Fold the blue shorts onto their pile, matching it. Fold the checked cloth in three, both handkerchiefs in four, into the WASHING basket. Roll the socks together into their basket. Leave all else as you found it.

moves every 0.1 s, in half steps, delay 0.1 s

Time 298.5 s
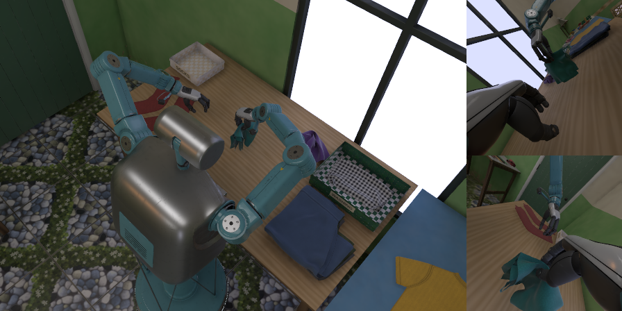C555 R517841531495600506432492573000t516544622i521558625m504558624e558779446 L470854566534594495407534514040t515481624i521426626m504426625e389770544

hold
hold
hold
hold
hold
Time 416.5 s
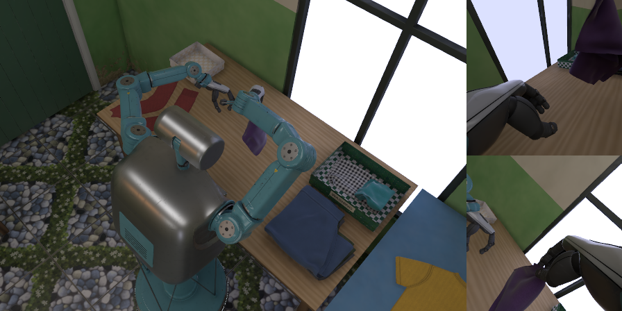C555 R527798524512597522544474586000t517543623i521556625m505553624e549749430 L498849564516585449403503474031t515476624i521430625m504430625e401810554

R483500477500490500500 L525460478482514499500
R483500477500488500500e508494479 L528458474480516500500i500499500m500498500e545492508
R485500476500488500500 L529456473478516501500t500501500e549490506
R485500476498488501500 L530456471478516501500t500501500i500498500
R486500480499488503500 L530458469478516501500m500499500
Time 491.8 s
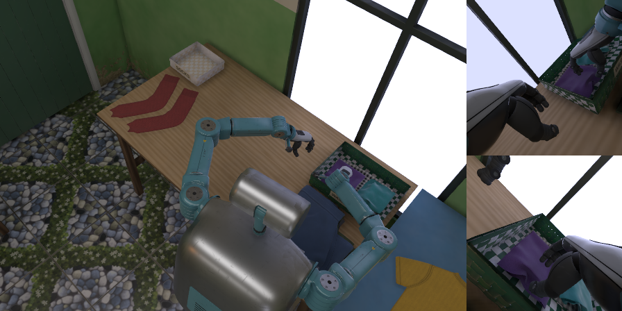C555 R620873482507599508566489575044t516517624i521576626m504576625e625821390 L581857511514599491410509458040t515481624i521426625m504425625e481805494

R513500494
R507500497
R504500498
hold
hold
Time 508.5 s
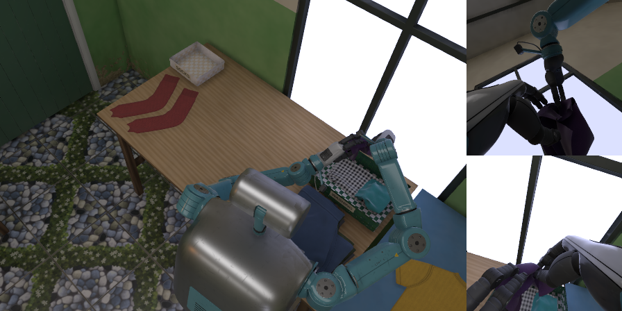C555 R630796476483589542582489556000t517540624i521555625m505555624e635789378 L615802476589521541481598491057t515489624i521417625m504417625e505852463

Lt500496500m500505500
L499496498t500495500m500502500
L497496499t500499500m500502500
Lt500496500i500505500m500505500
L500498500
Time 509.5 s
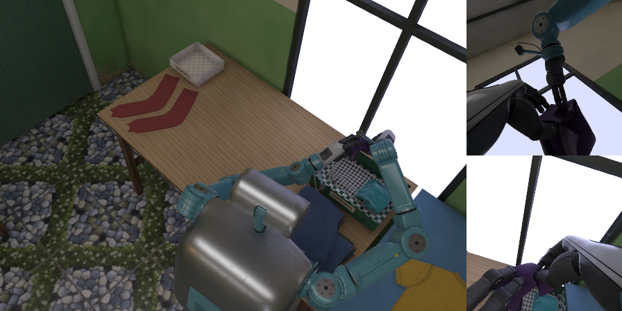C555 R630796476483589542582489556000t517540624i521555625m505555624e635789378 L615800476589521541481598491032t515477624i521430625m504429625e505851464

Lt500496499i500504499m500502499
Lt500491498i500506499m500504499
Lt500498500i500502500m500503500
L498498501t500497500i500501500m500501500
Lt501491498i500506499m500503500
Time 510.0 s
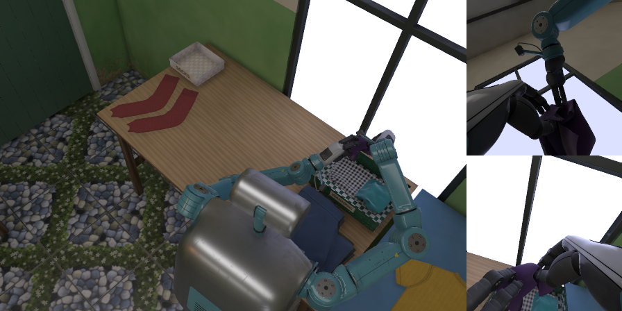C555 R630796476483589542582489556000t517540624i521555625m505555624e635789378 L615800476589521540481598491024t515472623i521434625m504432625e505851464

Lt501485496i499510498m500505499
Lt501489497i500508498
Lt501491497i500506498m500505499
Lt500497499i500503499
L500498500t500494499i500505499m500504499
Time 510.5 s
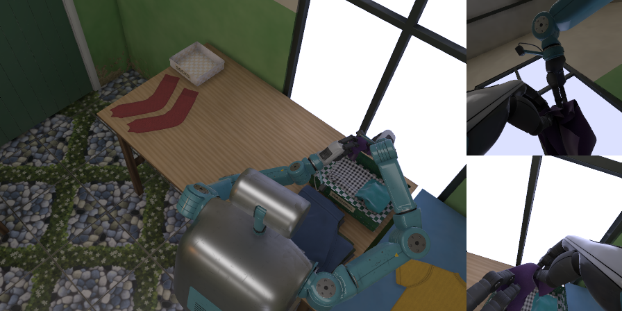C555 R630796476483589542582489556000t517540624i521555625m505555624e635789378 L614800476589521541481598491002t517458620i521443622m504438624e505851464

Lt500494498m500504499
Lt501492498i500506498
Lt501492497i499508497m500504499
hold
Lt500491497m500505499
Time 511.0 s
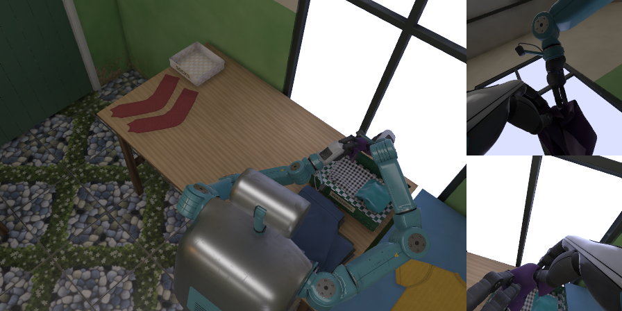C555 R630796476483589542582489556000t517540624i521555625m505555624e635789378 L614800476589521541481598491000t516457621i521443623m504441623e505851464

Li500509497
hold
Lt501490496i500510497
Lm500505498
hold
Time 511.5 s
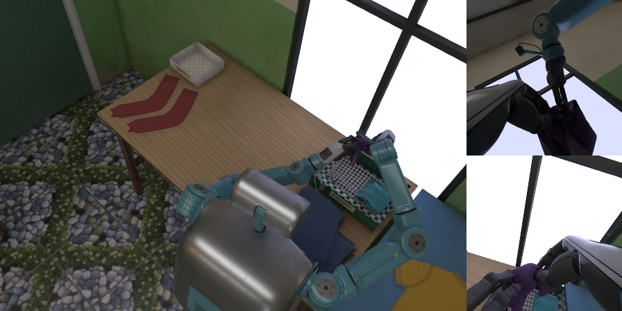C555 R630796476483589542582489556000t517540624i521555625m505555624e635789378 L614800476589521541481598491000t517457621i521443624m504442624e505851464

Lt501489496i499510496
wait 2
Rt501517493i499488495m500495498 Li499511496m501505498
Rt500509497i499494497m500498499
Rt499500500i499501499m500502500
Rt499495501i499504500m500504501 Lt501488496
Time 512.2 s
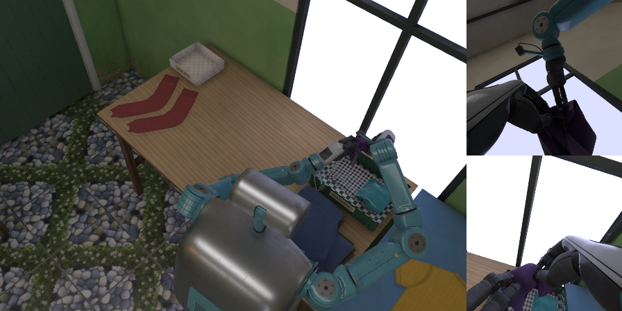C555 R630796476483589542582489556001t516539624i521555625m505556625e635789378 L614800476589521541481598491000t516457622i520443624m505443624e505851464

R502498499t499493501i500507501m499506501
Ri500505501m499504501 Lt501488495
R502496499501500502500t499494500i500506500m500505500 Lt501488495i500512496
R502496499t500498500i500501500m500501500 L500498500m500505498
R502496499t500495500i500505500m500505500
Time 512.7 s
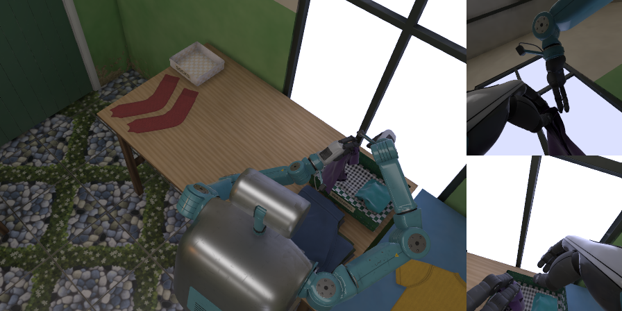C555 R630796476482589542582490556016t515531624i521563625m504562625e635789378 L614800476589521541481598491000t516457622i521443625m505443624e505851465

R502496499t500498500i500501500m500502500 Lt501487495i500513495m500506498
R501496497t500494500i500506500m500506500
R503496497503500501500t500499500i500501500m500501500 Li499513495
R506494495508496503500t500495500i500505500m500505500 L499498503494504505500t500486494
R511494491511494506500t500499500i500501500m500501500 L498496505486508513500
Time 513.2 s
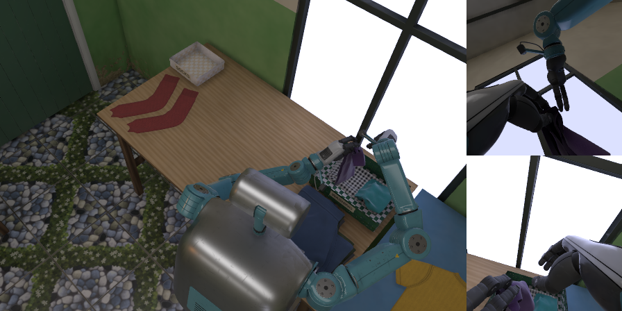C555 R631794476481588544581489557025t515527625i521567626m504567626e635789377 L614799476589523539479597489000t517458622i521443625m504444624e505850466

R516494482514492507500t500496500i500503500m500503500e518512459 L496494511482510517500
R520492476516490506500t500498500e520516453 L495492513481512520500
R524492471516490506500t500497500i500502500m500502500 L496492515481512520500
R529494471517490508500 L495492518481512520500
R527494472517490508500i500502500m500502500 L495492518481512520500e483436545
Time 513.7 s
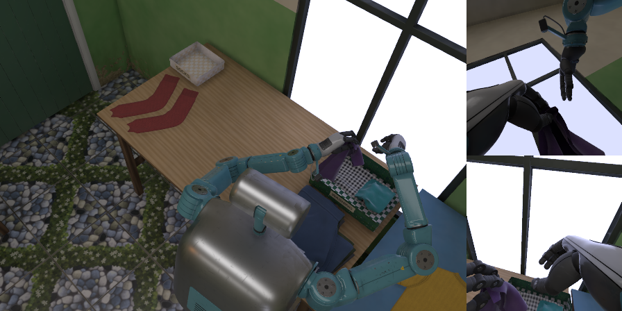C555 R636792470472579554577485562032t515523625i521570626m504570626e640795365 L613799479587544524462589476000t517458622i521443625m504444624e502837478

R522496472517490508500i500501500 L495490518479512521500
R518500476514492507500 L497492517477510517500
R518504481511494506500 L498494514475508514500
R515504484510494507500 L500494513472506511500
R514504483508492507500 L499492516472506511500
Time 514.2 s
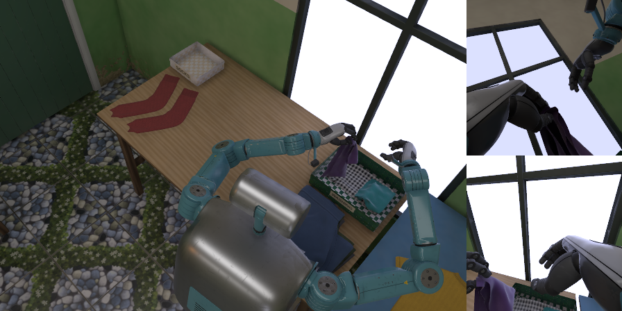C555 R641792464464571561574482565034t515523625i521571626m504572626e642799357 L612797482581558508448577464000t517458622i521444625m504444624e499826485

R512508483507492506500 L499494516472506511500
R512510483509494505500 L500494515472506511500
R510512484507494506500 L502496514472506511500
R510514484507494506500 L502496514474506510500
R510514484510494507500 L500496515474504510500
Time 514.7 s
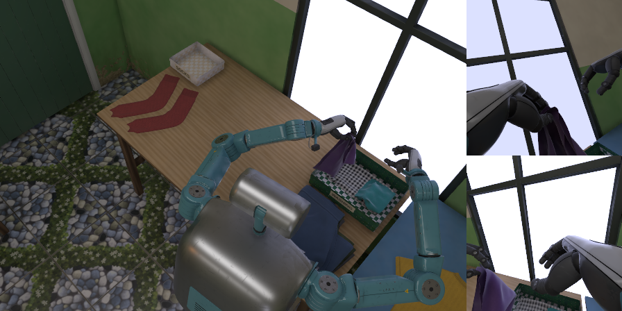C555 R644794460456564563571481568034t515523625i521571626m504572626e643804349 L612796485574565485438558448000t516458622i521444625m504444624e499818487

R509518485510492507500 L500496513472504511500
R507518486507494506500 L501494513474506510500
R506518489506494504500 L503496512477506508500
R505514491506496504500 L502496510481504507500
R504510494503498503500 L501498506486502504500
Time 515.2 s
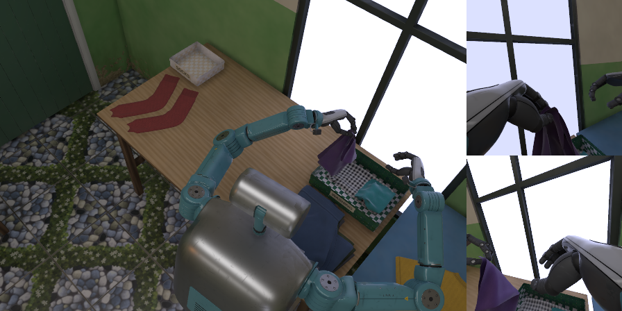C555 R645798456450557565568479570034t515523625i521571626m504572626e643809343 L612795488568566467431540440000t516458622i521444625m504444624e501813488

R500506496501498502500 L500498504492500502500
hold
L500500500500500500500
hold
hold
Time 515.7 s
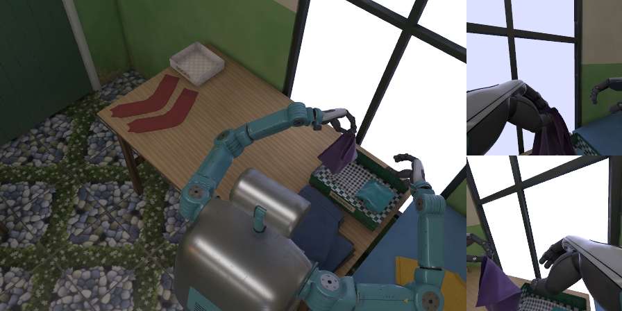C555 R645799456449556565567479571034t515523625i521571626m504572626e642809342 L612795488567565465431538438000t516458622i521444625m504444624e502813487

hold
hold
hold
hold
hold
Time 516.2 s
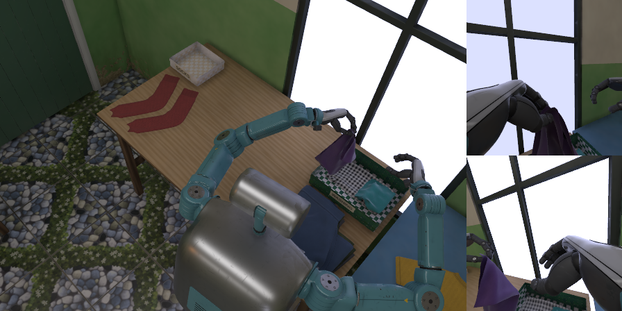C555 R645799456449556565567479571034t515523625i521571626m504572626e642809342 L612795488567565465431538438000t516458622i521444625m504444624e502813487

hold
hold
hold
hold
hold
